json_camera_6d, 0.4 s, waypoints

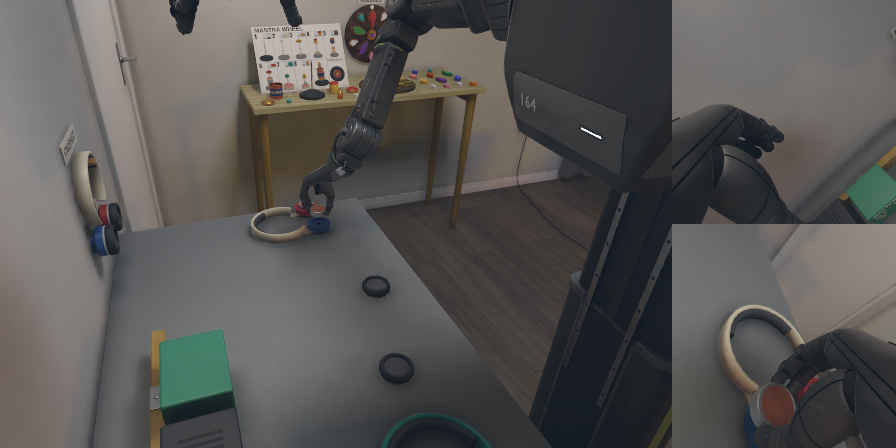R -40 -35 1056, 1 86 51, -86 -25 44, 31, tips 12 17 104, 20 61 105, 5 61 105, -9 36 47, -18 35 43. L -88 -192 437, 0 86 51, 97 -12 20, 81, tips 13 10 103, 18 -89 104, 3 -90 105, -11 -90 102, -24 -88 86. Base. Camera 587, 0 -86 -51
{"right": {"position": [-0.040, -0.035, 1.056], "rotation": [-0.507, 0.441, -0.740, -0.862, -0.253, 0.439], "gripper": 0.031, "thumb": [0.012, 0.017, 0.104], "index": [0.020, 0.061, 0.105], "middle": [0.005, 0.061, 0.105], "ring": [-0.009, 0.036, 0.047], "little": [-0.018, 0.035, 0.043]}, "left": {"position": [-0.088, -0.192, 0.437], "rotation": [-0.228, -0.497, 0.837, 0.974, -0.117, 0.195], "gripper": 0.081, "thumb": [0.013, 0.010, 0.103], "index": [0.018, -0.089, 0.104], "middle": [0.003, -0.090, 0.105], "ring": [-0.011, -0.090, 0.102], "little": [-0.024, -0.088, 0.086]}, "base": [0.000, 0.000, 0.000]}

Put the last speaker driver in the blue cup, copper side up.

{"right": {"position": [-0.044, -0.052, 1.082], "rotation": [-0.646, 0.397, -0.652, -0.763, -0.330, 0.556], "gripper": 0.016, "thumb": [0.013, 0.032, 0.101], "index": [0.019, 0.053, 0.103], "middle": [0.005, 0.054, 0.103], "ring": [-0.009, 0.036, 0.047], "little": [-0.018, 0.035, 0.043]}, "left": {"position": [-0.089, -0.192, 0.437], "rotation": [-0.228, -0.497, 0.837, 0.974, -0.117, 0.196], "gripper": 0.081, "thumb": [0.013, 0.010, 0.103], "index": [0.018, -0.089, 0.104], "middle": [0.003, -0.090, 0.105], "ring": [-0.011, -0.090, 0.102], "little": [-0.024, -0.088, 0.086]}, "base": [0.000, 0.000, 0.000]}
